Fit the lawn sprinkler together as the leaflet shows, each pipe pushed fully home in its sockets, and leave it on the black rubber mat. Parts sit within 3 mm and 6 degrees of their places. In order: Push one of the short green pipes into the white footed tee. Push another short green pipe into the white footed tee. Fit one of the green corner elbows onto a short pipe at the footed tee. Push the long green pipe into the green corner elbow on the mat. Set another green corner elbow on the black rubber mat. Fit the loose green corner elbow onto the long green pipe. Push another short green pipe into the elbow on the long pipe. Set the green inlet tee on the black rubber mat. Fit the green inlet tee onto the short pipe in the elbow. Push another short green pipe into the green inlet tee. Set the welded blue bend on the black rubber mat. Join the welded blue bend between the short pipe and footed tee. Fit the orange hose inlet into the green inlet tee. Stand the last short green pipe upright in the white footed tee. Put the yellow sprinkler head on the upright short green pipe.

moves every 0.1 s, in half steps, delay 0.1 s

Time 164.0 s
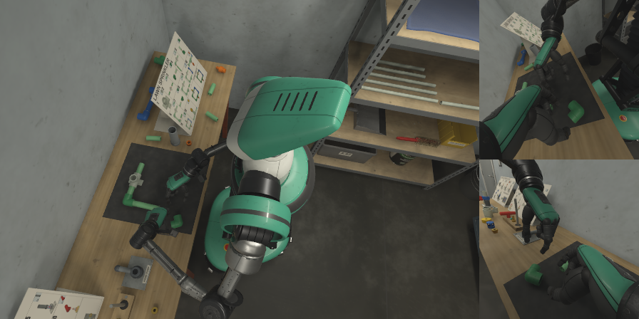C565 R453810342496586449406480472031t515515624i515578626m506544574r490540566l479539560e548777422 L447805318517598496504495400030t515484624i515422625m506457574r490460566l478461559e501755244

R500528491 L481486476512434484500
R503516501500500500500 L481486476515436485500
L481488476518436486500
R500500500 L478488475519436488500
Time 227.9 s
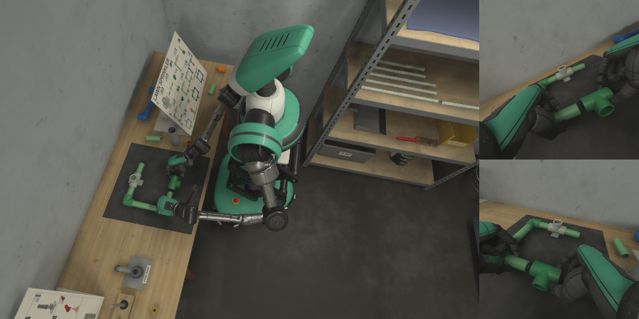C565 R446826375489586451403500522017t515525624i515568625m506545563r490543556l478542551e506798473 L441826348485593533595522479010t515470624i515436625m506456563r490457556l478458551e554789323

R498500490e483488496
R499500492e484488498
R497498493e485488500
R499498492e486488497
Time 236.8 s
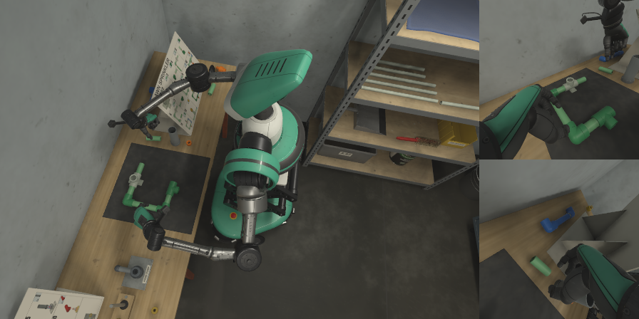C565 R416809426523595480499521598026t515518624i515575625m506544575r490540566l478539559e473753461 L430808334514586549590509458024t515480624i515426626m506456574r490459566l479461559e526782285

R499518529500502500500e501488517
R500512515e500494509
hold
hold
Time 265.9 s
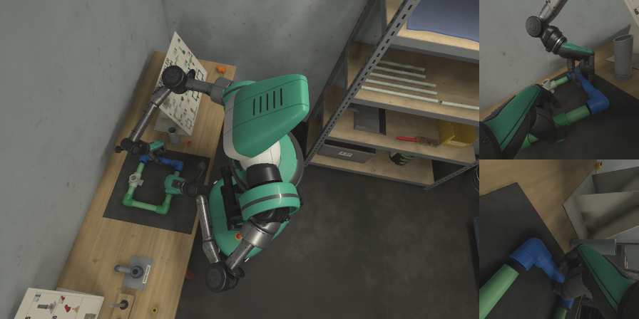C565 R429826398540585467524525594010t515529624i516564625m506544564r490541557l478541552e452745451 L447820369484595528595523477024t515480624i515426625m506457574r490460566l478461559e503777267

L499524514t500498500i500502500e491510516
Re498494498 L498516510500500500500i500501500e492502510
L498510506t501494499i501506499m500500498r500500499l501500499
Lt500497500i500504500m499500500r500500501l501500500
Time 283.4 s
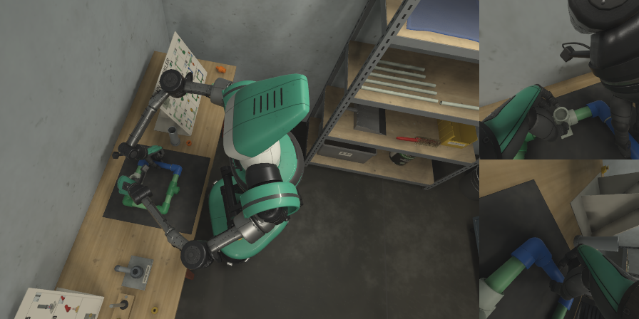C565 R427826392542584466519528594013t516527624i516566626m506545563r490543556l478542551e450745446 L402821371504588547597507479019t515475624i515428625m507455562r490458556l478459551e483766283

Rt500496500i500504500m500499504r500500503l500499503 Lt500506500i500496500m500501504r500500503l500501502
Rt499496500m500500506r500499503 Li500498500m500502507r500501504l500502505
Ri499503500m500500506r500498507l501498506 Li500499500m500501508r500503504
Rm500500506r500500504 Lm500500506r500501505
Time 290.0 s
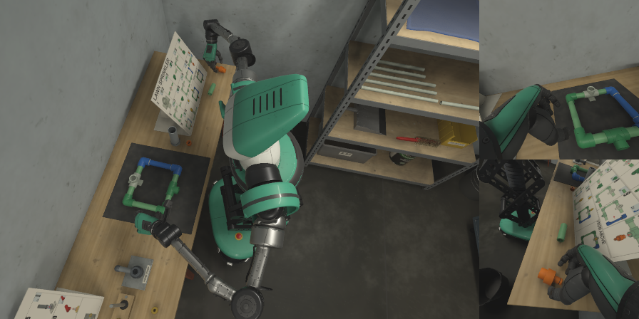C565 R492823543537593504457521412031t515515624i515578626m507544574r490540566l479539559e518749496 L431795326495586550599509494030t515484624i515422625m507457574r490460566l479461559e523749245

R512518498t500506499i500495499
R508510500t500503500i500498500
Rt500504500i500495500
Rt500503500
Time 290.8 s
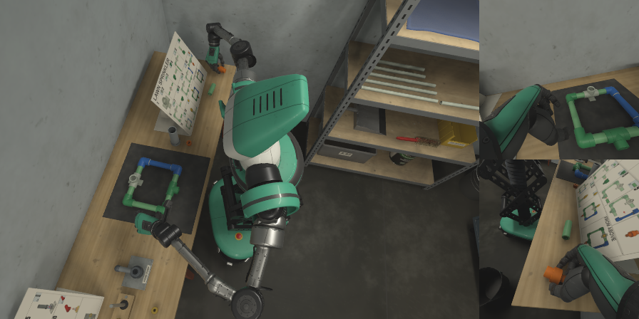C565 R494827543537593504457521412019t515523624i515569626m507544574r490540566l479539559e519751496 L431795326495586550599509494030t515484624i515422625m507457574r490460566l479461559e523749245

Rt500507499i501492498m500500498r500500498l500500498
Rt501513497i502488497m500500497r500500497
Ri502489497m500500497r500500497l501500497
Rt501515497i502487497m500500497r500500497
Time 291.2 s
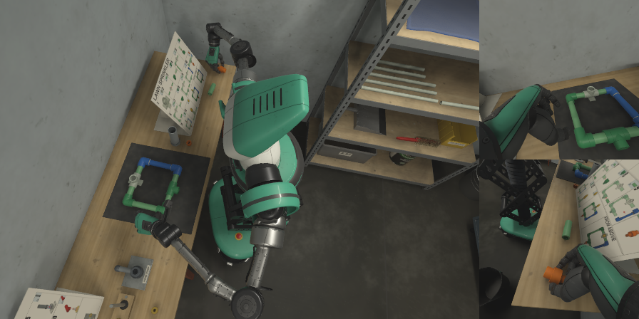C565 R494827543537593504457521412017t515524624i515567625m507544572r490540563l479539557e519751496 L431795326495586550599509494030t515484624i515422625m507457574r490460566l479461559e523749245

Rt501514497m500500497r500500497l501501498
Rm500500497r500500497l500500498
Rm500500497r500500497l500500498
hold
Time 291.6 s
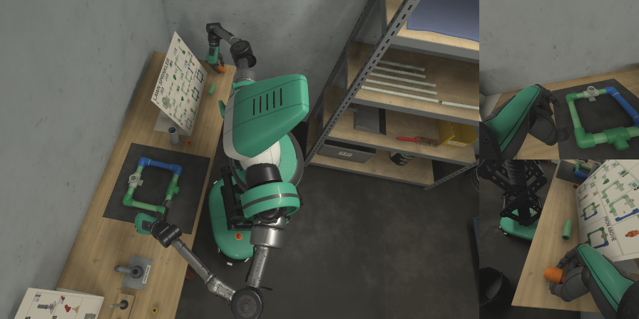C565 R494827543537593504457521412017t515524624i516568626m507544568r490540560l479540554e519751496 L431795326495586550599509494030t515484624i515422625m507457574r490460566l479461559e523749245

R500498498m500500497r500501497l500501498 L500500496
R500484498 L501504484
R500468494500498500500m500500497l500501498 L507510468502498500500
R497456474500492500500 L512516448508496500500
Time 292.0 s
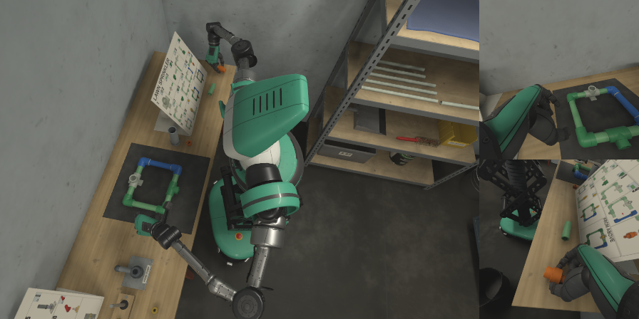C565 R494825543537593504457521412017t515524624i516568626m507544565r490541557l478541552e521751496 L431795324495586550599509494030t515484624i515422625m507457574r490460566l479461559e524748245

R494454450498484502500m500501498r500501499l500501499 L515522429514490499500
R489462422496474502500 L519528415526484499500
R486476402496466500500 L521532409534480501500
R486490406496464500500t502514497r499501500 L517528419530480503500
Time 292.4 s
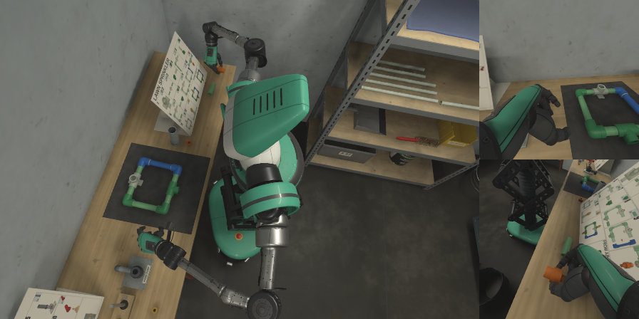C565 R492817531535593509470519406017t515524624i516567626m507545562r490542556l478542551e533747495 L434800309491578561600509504030t515484624i515422625m507457574r490460566l479461559e535746243

R487498420494468500500e528502493 L514522433524484503500
R487502426492470500500e518506495 L512518444520486501500
R487502418492462500500e512500498 L512518444514488501500
R486500406492456500500e506486500 L512518444510492502500
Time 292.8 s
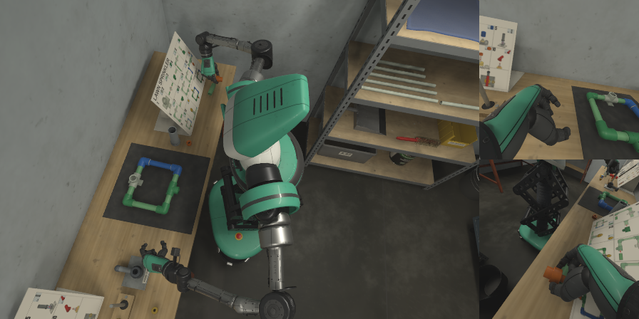C565 R490816513532594514494517402017t516524624i516568626m507545562r490543556l478542551e541746493 L437804295482567572598508517030t515484624i515422625m507457574r490460566l479461559e544744242

R486500402492452500500e494476504 L510516452
R486500402492450498500 L505510466
R486500406492450498500 L501502484
R487502410492450496500
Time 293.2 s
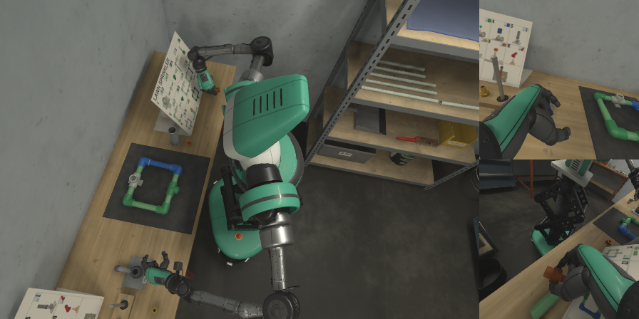C565 R487816493526594521530512405017t516524624i516568626m507545562r490543556l478542551e540742494 L438807286479564574598508520030t515484624i515422625m507457574r490460566l479461559e547743242

R487500412492448496500
R487500412494448496500e450504510
R487500412494448496500
R487500412494446496500
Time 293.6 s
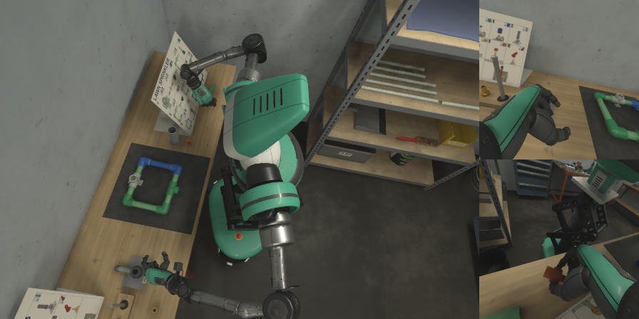C565 R484816475520595525563508423017t516524624i516568626m507545562r490543556l478542551e532741496 L439807286479564574598508520030t515484624i515422625m507457574r490460566l479461559e547743242

R487500414494446494500
R487500416494448494500
R487498416496448494500
R489498414496446494500
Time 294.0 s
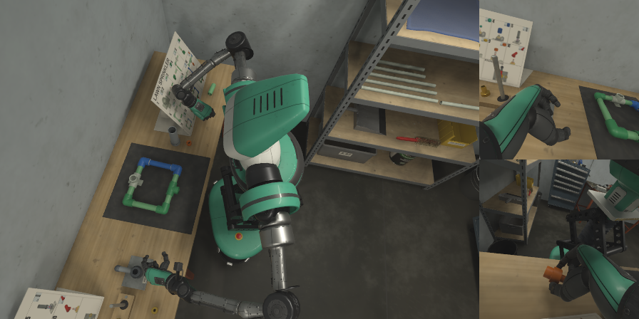C565 R481816457513595528588502453017t516524624i516568626m507545562r490543556l478542551e515741497 L439807286479564574598508520030t515484624i515422625m507457574r490460566l479461559e547743242

R489500414496446492500
R487500416498446492500
R487498416498446494500e374498441
R487500414498448494500
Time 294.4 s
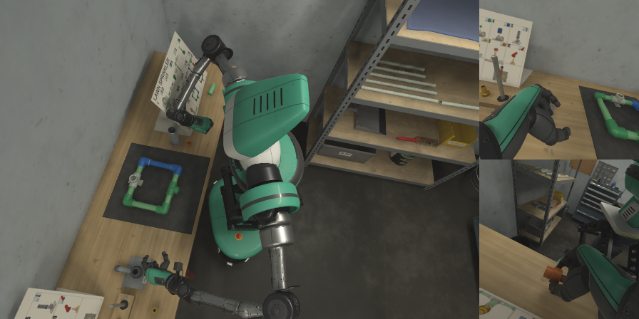C565 R478816439506595531600497492017t516524624i516568626m507545562r490543556l478542551e489741490 L439807286479564574598508520030t515484624i515422625m507457574r490460566l479461559e547743242

R487500414500448494500
R489500414502446494500e390500398
R489498412502446494500e402498386
R487498410502448494500e417504379
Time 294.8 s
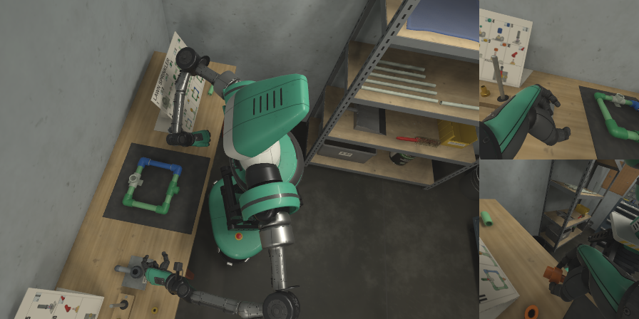C565 R475816421498595533595492530017t516524624i516568626m507545562r490543556l478542551e464741472 L439807286479564574598508520030t515484624i515422625m507457574r490460566l479461559e547743242

R487500410502448494500e433510376
R487500410502450494500e449508372
R488500406502450494500e459486361
R488500404502450496500e472472353
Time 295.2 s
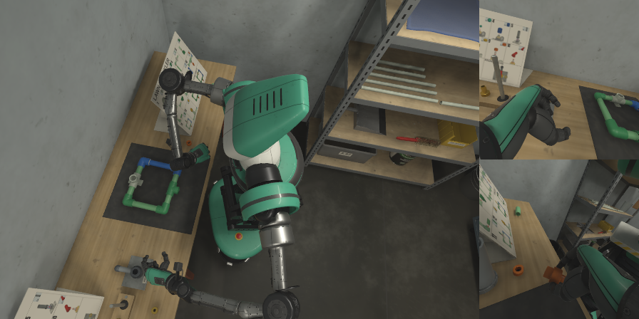C565 R472816402490594532577487562017t516524624i516568626m507545562r490543556l478542551e449742445 L439807286479564574598508520030t515484624i515422625m507457574r490460566l479461559e547743242

R486500404504452496500e489468354
R484498403504452498500e505480364
R484500399504454498500e515498377
R484504399504456498500e522526397
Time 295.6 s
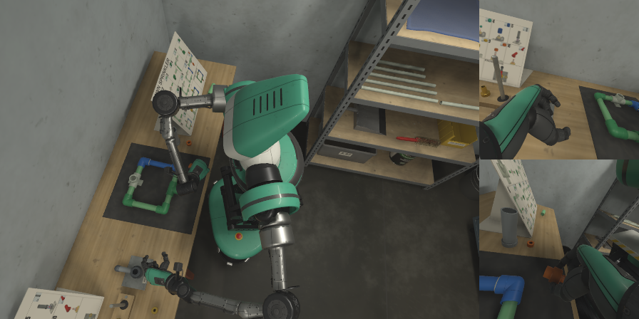C565 R469816381482594530550482585017t516524624i516568626m507545562r490543556l478542551e447737415 L439807286479564574598508520030t515484624i515422625m507457574r490460566l479461559e547743242

R484508403504462498500e525552419
R483514411502468500500e527548431 L500498500
R479524431500476500500
R478530453500484500500
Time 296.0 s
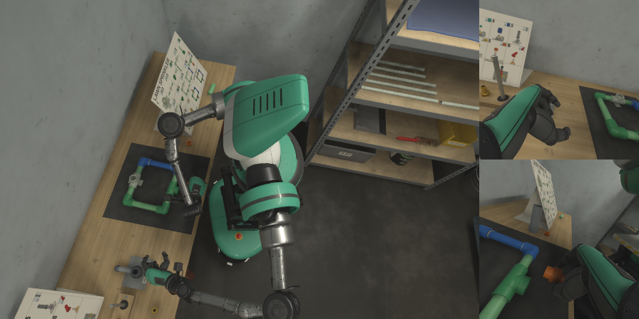C565 R465819361476593527526479594017t516524624i516567626m507545562r490543556l478542551e452745396 L439807286480564574598508520030t515484624i515422625m507457574r490460566l479461559e547743242

R481532477500492502500
R486528495e508524496
R492516500
R498506502
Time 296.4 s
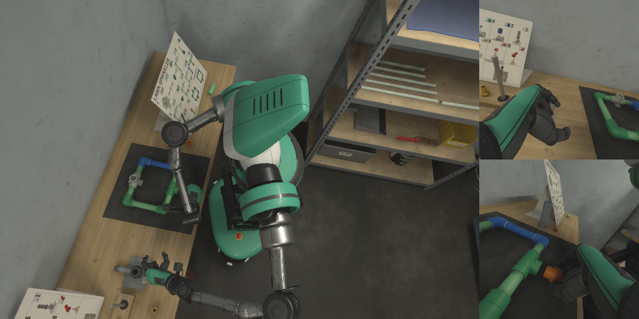C565 R462825356474593527522479595017t516524624i516567626m507545562r490543556l478542551e455750390 L439807286479564574598508520030t515484624i515422625m507457574r490460566l479461559e547743242

hold
hold
hold
hold
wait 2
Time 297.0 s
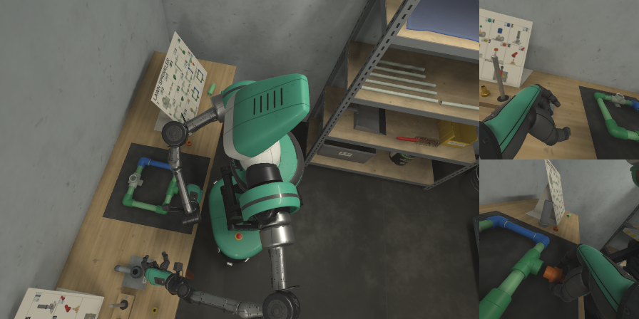C565 R462825356474593526522479595017t516524624i516567626m507545562r490543556l478542551e456750390 L439807286479564574598508520030t515484624i515422625m507457574r490460566l479461559e547743242

hold
R496504504
R492508508500498502500
R490506508
R490502506500500502500
R488500504
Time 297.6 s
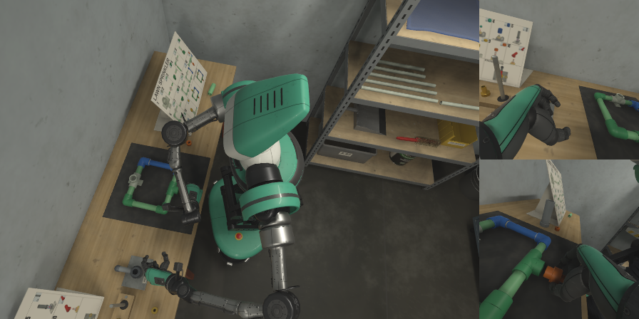C565 R461826357473593526521479596017t516524624i516568626m507545562r490543556l478542551e455750391 L439807286479564574598508520030t515484624i515422625m507457574r490460566l479461559e547743242

R488500504
R488500502
R492500502
R494500502
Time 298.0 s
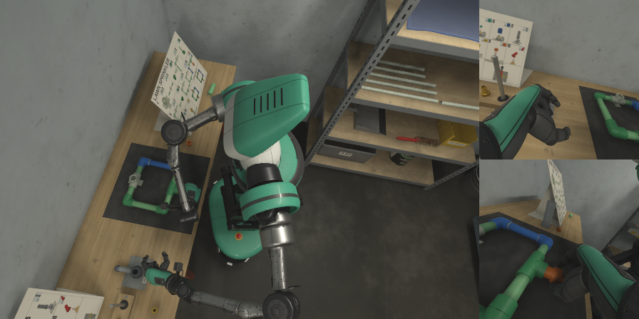C565 R458826358473593526521479595017t515524624i516568626m507545562r490543556l478542551e455750392 L439807286479564574598508520030t515484624i515422625m507457574r490460566l479461559e547743242

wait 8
R500502500
hold
hold
R494502502502498504500
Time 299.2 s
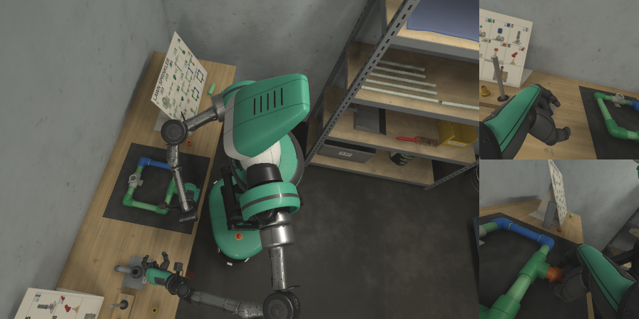C565 R458826358472593526521479595017t516524624i516568626m507545562r490543556l478542551e455750392 L439807286479564574598508520030t515484624i515422625m507457574r490460566l479461559e547743242

R490502502502498508500
R486502503
R488502502
R490502502t503514497i501487497
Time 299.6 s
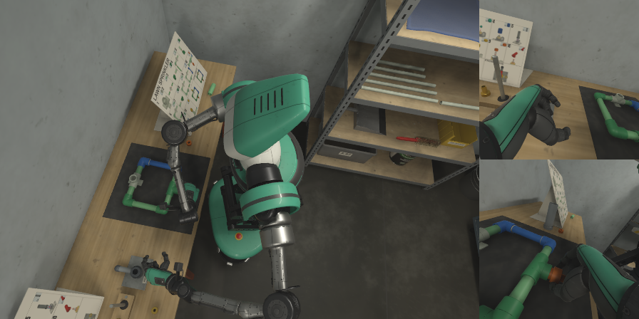C565 R456826359469591527521479595017t515524624i516568626m507545562r490543556l478542551e455750391 L439807286479564574598508520030t515484624i515422625m507457574r490460566l479461559e547743242

R494502502
hold
hold
hold
hold
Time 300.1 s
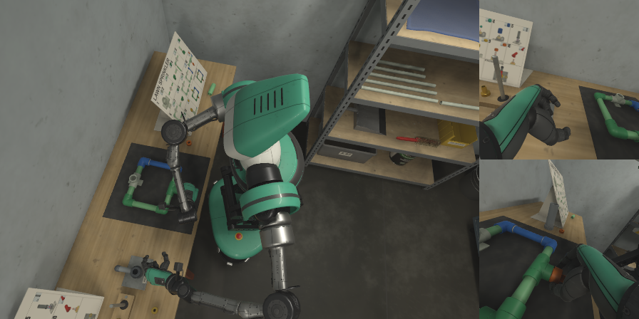C565 R455826359469591527521479595017t516524624i515568626m507545562r490543556l478542551e455750392 L439807286479564574598508520030t515484624i515422625m507457574r490460566l479461559e547743242

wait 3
R496502502500496504500
R496502502502492506500
hold
R498502502500498502500
Rt501513497
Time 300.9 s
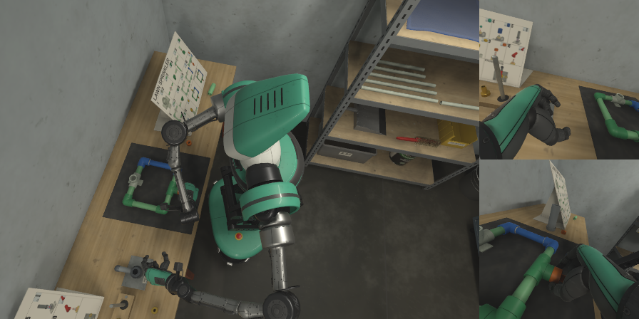C565 R455826359466590526518479596017t516524624i515568626m507545562r490543556l478542551e455750391 L439807286479564574598508520030t515484624i515422625m507457574r490460566l479461559e547743242

hold
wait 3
Rt500507499i501493499
Rt500499500i500499500
Ri500501500
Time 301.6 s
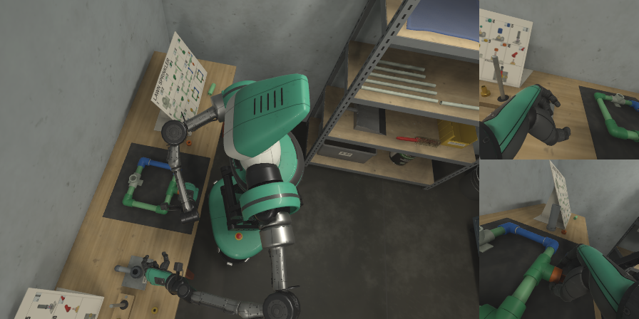C565 R455826359465590526518479596018t516524624i514568626m507545562r490543556l478542551e455749391 L439807286479564574598508520030t515484624i515422625m507457574r490460566l479461559e547743242

Rt500498500i500501500
Rt500498500i500502500
Rt500497500i500503500
Rt500496500i500506500m500499504r500499502l500499503
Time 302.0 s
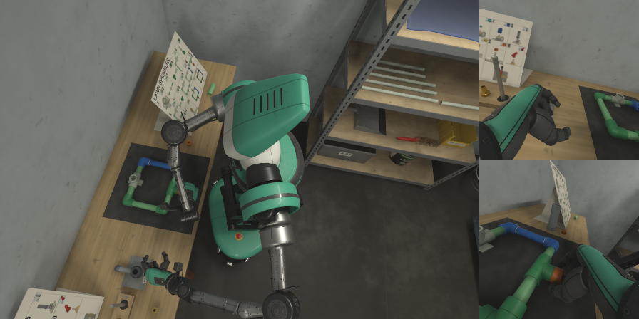C565 R455827359465590526518479596022t516521625i514571626m507545562r490543556l478542551e455750391 L439807286479564574598508520030t515484624i515422625m507457574r490460566l479461559e547743242

Ri501504500m500499506r500498506
Rt499498500m500500507l501498505
Rt499498500m500500506l501499503
R504492498t499495500i500502500m499500505r500500502l500500503
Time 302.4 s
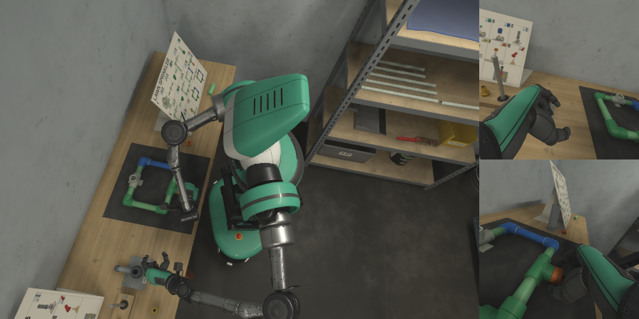C565 R455827359465590526518479596026t516519624i515575626m507544569r490541562l478540555e455750391 L439807286479564574598508520030t515484624i515422625m507457574r490460566l479461559e547743242

R512478494m499500504r500500502l500500502
R520464491500508500500t500498500m500500502r500500502e500474490
R522454493500520502500r500500502l501500501e500462488
R518448503500536502500t500501500r500500502l501500501e494460502
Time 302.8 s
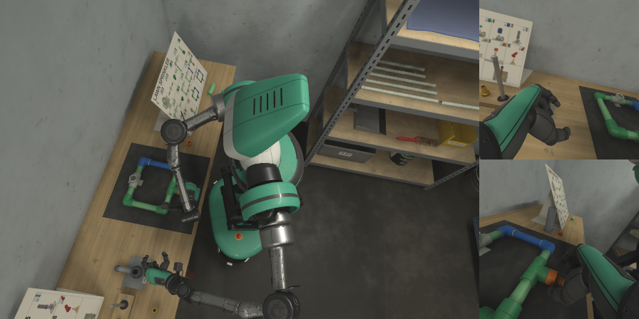C565 R457821358466590527522479595031t515515624i515577626m506544574r490541564l478540558e455747390 L439807286480564574598508520030t515484624i515422625m507457574r490460566l479461559e547743242

R513446518500552502500e487466523
R505450530500562502500l500499501e480476543
R501454536500564502500
R497460538500566502500
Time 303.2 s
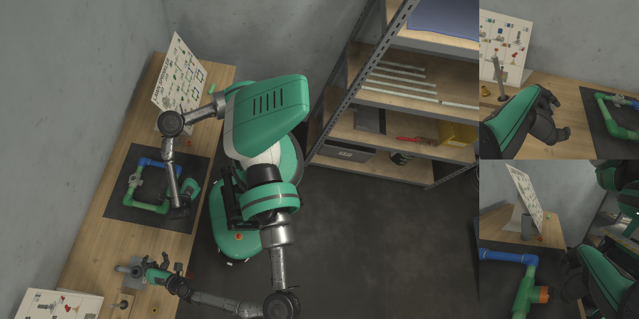C565 R460810362477590538556480580030t515516624i515577626m506544574r490540566l479539559e452740394 L439807286479564574598508520030t515484624i515422625m507457574r490460566l479461559e547743242

R495464538500566502500
R493468538500566502500e481490575
R493470538502566502500e487482579
R491472538502568502500e491482584
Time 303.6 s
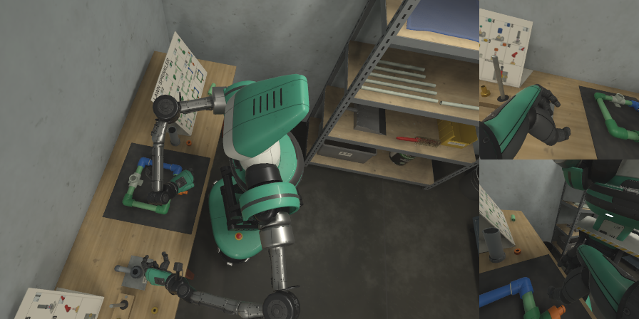C565 R460803370496589544587482545030t515516624i515577626m506544574r490540566l478539559e447738409 L439807286479564574598508520030t515484624i515422625m507457574r490460566l479461559e547743242

R491474538502568502500
R493476538502566502500
R491474538502566502500
R492476540502568502500e514484598
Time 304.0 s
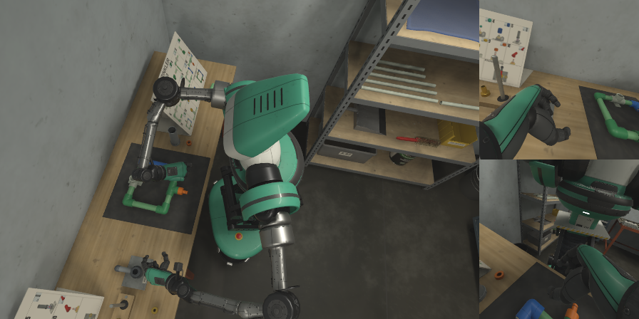C565 R459797378516589543598483498030t515516624i515577626m506544574r490540566l478539559e446735427 L439807286480564574598508520030t515484624i515422625m507457574r490460566l479461559e547743242

R494476540502568502500
R494478540504568502500
R494478540504566500500
R496480542502566500500e550492600
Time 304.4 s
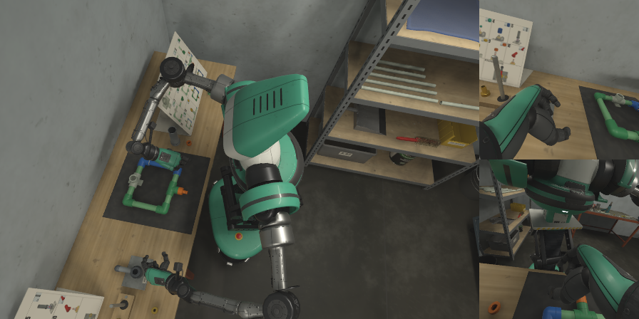C565 R458792386534588532586485451030t515516624i515577626m506544574r490540566l478539559e451732449 L439807286479564574598508520030t515484624i515422625m507457574r490460566l479461559e547743242

R496480542502568500500e562490602
R496480542504568500500e570494595
R496482542504566500500
R496482544502566500500
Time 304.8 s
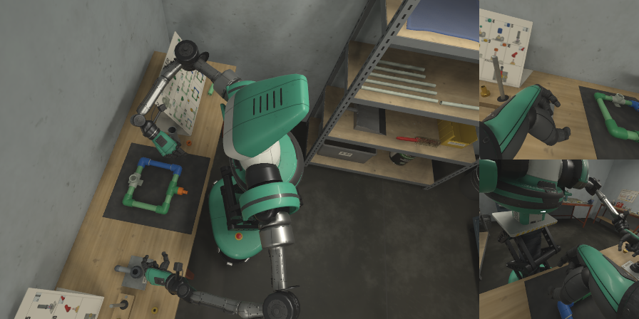C565 R457788394546588514552486415030t515516624i515577626m506544574r490540566l478539559e463731470 L439807286479564574598508520030t515484624i515422625m507457574r490460566l479461559e547743242

R496484546502568498500
R498484546502568498500
R498484548504566498500
R498484548504566498500
